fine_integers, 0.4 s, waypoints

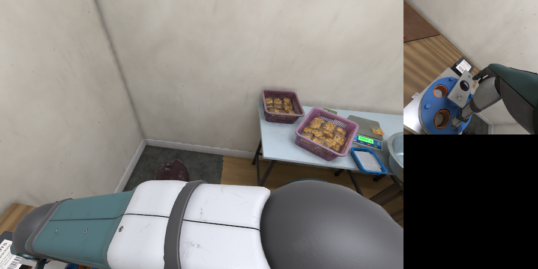R 43 549 228, 0 1 -100, 0 100 1, 72, tips 15 -12 123, 15 106 124, 6 43 74. Base. Camera 19 187 729, 68 12 -72, 18 -98 0
4306,54949,22831,24,-31403,-194,7170,1503,-1232,12287,1502,10562,12369,575,4314,7367,0,0,0

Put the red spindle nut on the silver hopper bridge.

5763,56100,24508,-378,-31400,-176,7140,1498,-1207,12294,1507,10564,12393,573,4347,7346,22,0,4
